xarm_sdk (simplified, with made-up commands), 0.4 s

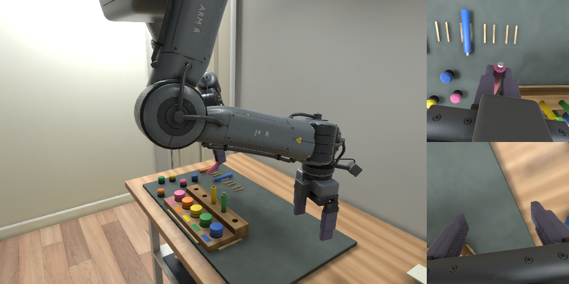R 245 -294 125, 2 0 -100, -26 -97 0, 94. L 264 136 134, 17 -9 -98, -13 -99 7, 15. Base. Camera -260 -663 527, 50 80 -32, 85 -53 -1
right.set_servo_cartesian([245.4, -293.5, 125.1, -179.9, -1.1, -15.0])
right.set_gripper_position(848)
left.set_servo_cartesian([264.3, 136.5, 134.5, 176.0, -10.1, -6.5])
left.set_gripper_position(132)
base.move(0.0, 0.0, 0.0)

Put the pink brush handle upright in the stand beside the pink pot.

right.set_servo_cartesian([245.4, -293.6, 125.1, -180.0, -1.1, -15.0])
left.set_servo_cartesian([235.7, 131.3, 135.2, 175.2, -23.2, -8.4])
left.set_gripper_position(0)
base.move(0.0, 0.1, 0.0)
